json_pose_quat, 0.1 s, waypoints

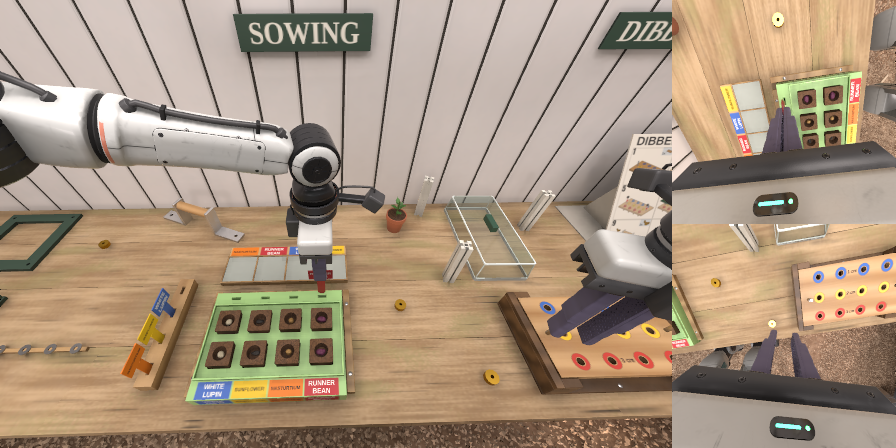R 299 -330 195, 0 0 -100, -28 -96 0, 27. L 438 30 126, 0 0 -100, -100 -3 0, 1. Base. Head 0 46. Camera 150 -1 560, 69 0 -72, 0 -100 0
{"right": {"position": [0.299, -0.330, 0.195], "rotation": [0.001, 0.990, -0.139, 0.000], "gripper": 0.027}, "left": {"position": [0.438, 0.030, 0.126], "rotation": [0.002, -0.716, 0.698, 0.002], "gripper": 0.001}, "base": [0.000, 0.000, 0.000], "head": [-0.001, 0.803]}

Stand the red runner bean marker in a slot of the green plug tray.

{"right": {"position": [0.300, -0.330, 0.195], "rotation": [0.001, 0.990, -0.139, 0.001]}, "left": {"position": [0.439, 0.032, 0.125], "rotation": [0.000, -0.718, 0.696, -0.001], "gripper": 0.000}, "head": [-0.003, 0.796]}
